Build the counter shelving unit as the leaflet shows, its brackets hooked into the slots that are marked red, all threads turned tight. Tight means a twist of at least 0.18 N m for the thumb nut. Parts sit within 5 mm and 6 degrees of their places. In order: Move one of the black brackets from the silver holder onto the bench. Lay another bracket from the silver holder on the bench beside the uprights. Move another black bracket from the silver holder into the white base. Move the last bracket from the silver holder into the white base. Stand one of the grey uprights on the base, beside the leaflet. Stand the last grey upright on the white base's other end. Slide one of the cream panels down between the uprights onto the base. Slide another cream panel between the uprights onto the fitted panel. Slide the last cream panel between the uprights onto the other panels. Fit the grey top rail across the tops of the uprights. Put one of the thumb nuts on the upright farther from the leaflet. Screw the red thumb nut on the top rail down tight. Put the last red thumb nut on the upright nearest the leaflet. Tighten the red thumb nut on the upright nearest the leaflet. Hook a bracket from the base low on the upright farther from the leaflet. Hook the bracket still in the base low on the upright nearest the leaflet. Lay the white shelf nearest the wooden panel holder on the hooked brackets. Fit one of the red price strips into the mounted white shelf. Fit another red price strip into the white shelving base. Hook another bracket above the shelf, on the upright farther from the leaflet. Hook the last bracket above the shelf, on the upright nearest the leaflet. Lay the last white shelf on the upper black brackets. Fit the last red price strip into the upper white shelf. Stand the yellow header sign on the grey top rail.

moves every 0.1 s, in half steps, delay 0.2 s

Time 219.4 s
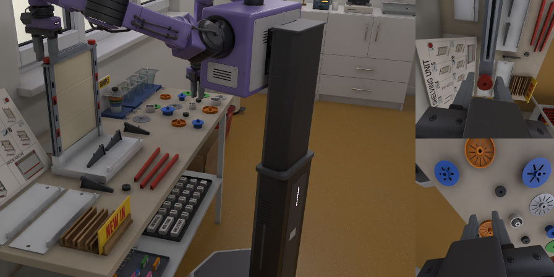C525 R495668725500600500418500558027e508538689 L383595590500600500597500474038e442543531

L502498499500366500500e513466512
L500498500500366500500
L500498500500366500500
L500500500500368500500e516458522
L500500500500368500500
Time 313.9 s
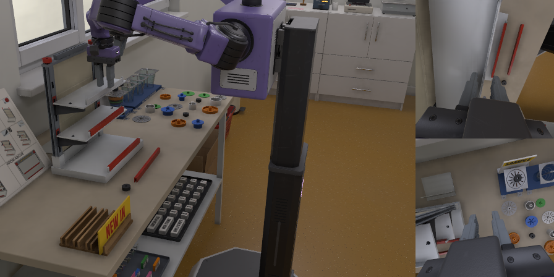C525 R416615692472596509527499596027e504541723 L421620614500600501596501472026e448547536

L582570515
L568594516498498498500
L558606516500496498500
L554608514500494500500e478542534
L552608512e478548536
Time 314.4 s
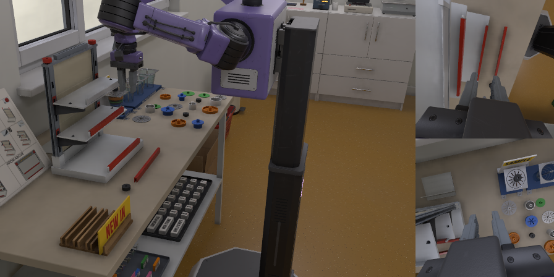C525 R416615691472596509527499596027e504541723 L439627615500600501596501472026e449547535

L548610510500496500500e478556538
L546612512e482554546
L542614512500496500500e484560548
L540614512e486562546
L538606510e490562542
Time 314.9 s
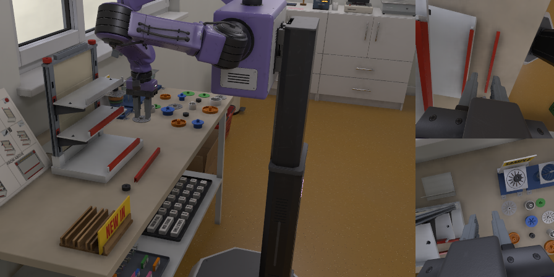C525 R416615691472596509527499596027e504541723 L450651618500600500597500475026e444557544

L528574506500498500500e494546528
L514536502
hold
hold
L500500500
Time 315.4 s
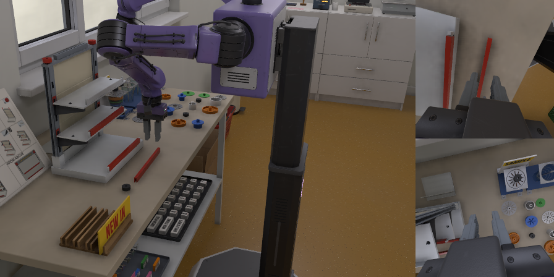C525 R416615692472596509527499596027e504540723 L457671620500600500597500477026e442568552

hold
hold
L500500498
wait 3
R500500500 L494518480500502500500
L488536460
L486552448
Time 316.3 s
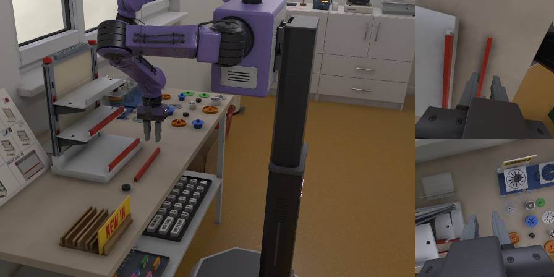C525 R416615691472596509527499596027e504540723 L457671619500600500597500477026e442568552

L488558448e504534466
L490562456e504536472
L492564464e506542480
L494554478
L496542488
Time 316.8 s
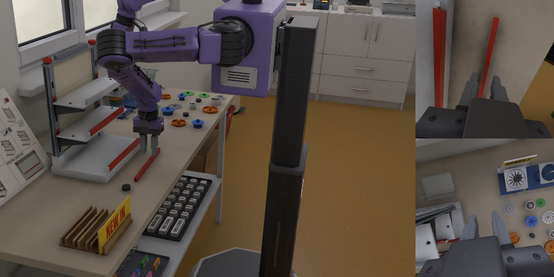C525 R416615691472596509527499596027e504540723 L455681610500600500597500477026e442574546

L500526494
hold
L500502500
hold
hold
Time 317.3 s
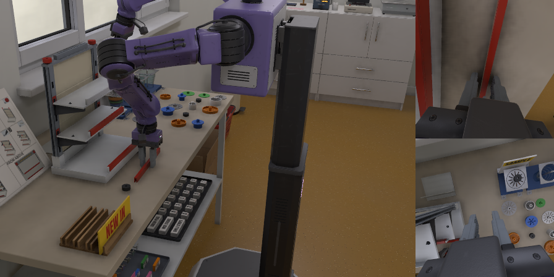C525 R416615691472596509527499596027e504540723 L454690607500600500597500477026e443579545

L500500500500500500473
L500500500
hold
hold
L500482500
L500450500
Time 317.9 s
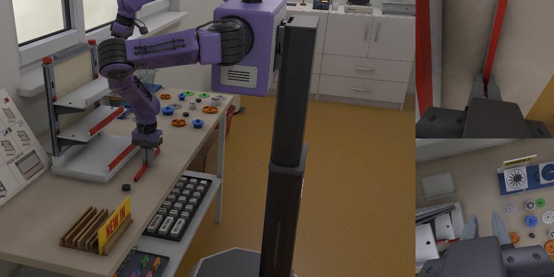C525 R416615691472596509527499596027e504540723 L454690607500600500597500477009e443579545

L492414502e498444476
Re500504500 L478388504500502500500e502428468
L464374506e506424466
L456370508500504500500e510420468
L454370508e514424470
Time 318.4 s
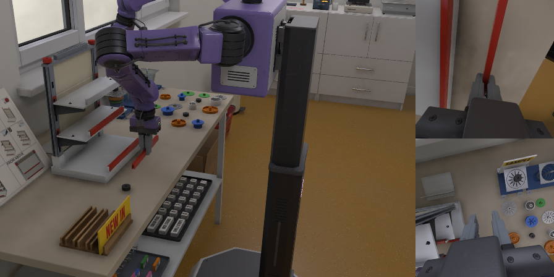C525 R416615691472596509527499596027e504540723 L452675607500600500597501476009e443571542

L454370508e516432474
L452370508498502500500e518436476
L450368508498504500500e520438478
L450370510e520442484
L448372510e518450490
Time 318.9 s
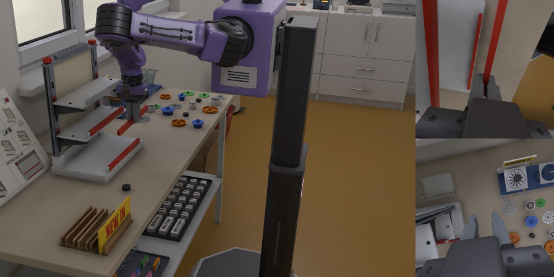C525 R416615691472596509527499596027e504540723 L442647609499600500597501474009e446555535

L446374510500502498500
L446374510
L456396508500504500500
L474436504
hold
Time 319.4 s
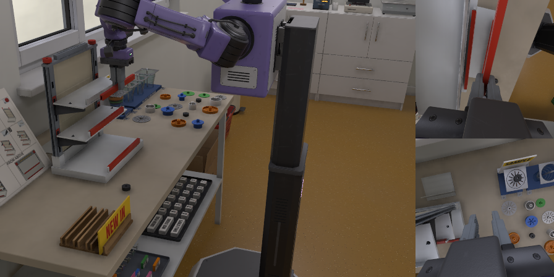C525 R416615691472596509527499596027e504540723 L430619611500600500596500473009e450543532

hold
hold
hold
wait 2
L502502500
hold
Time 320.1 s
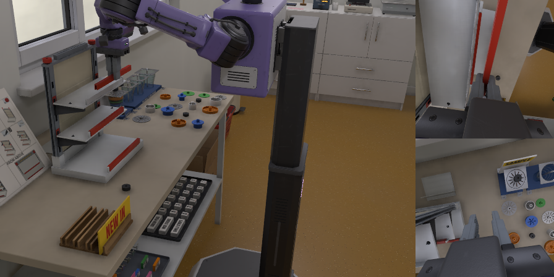C525 R416615691472596509527499596027e504540723 L428613612500600500596500471009e451540533

hold
hold
L484506504
L468512508
L460516512
L462516512500498500500e486520518
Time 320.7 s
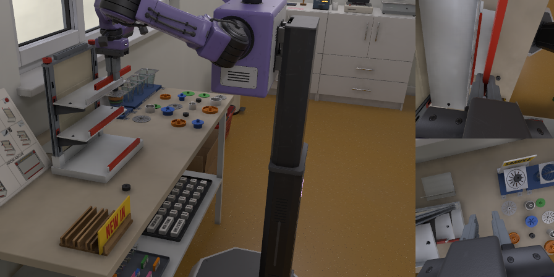C525 R416615691472596509527499596027e504540723 L427614612500600500596500471009e451540533

L472518508
L480518506
L490522502
L498524502
L500526500
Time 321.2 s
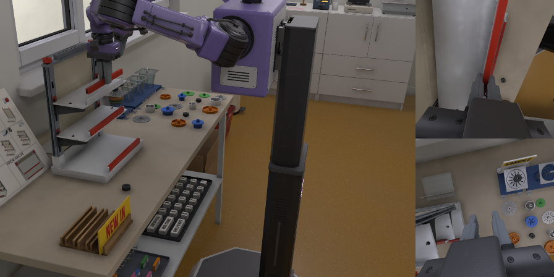C525 R416615691472596509527499596027e504540723 L420618614500600499596500472009e448544537

L500524500
L500516500
hold
hold
hold
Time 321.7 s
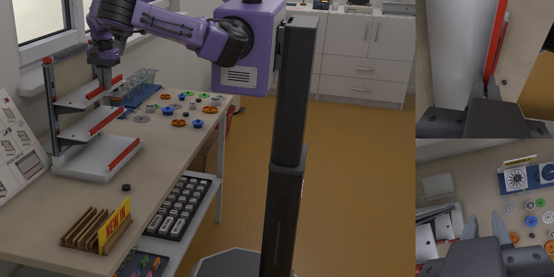C525 R416615691472596509527499596027e504540723 L420623614500600500596500472009e447546538

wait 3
L500498500
hold
hold
L500506500
L502514498
L502518498
L502514500
hold
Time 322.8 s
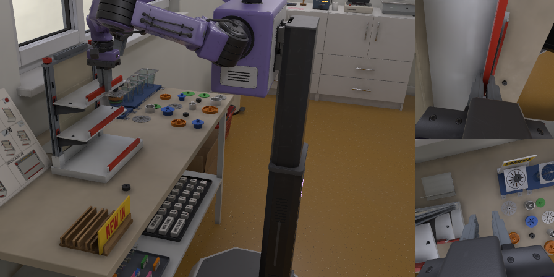C525 R416615691472596509527499596027e504540723 L420624614500600499596500472009e447546538

L500502500
hold
hold
L500500500500500500521
L500498500
L500496500
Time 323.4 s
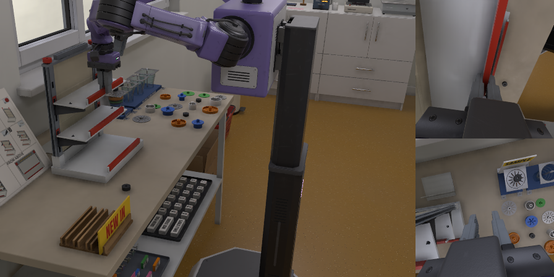C525 R416615692472596509527499596027e504540723 L420626614500600500596500472009e447547538

L500492500
L500474500
L506454496
L528442480e518476468
L552446456
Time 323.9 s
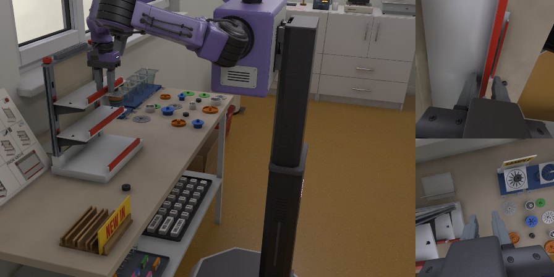C525 R416615691472596509527499596027e504540723 L420624614500600500596500472030e447546538

L548464418
L527484386
L509502368e551524384
L501512364e555540386
L499524368e559552392
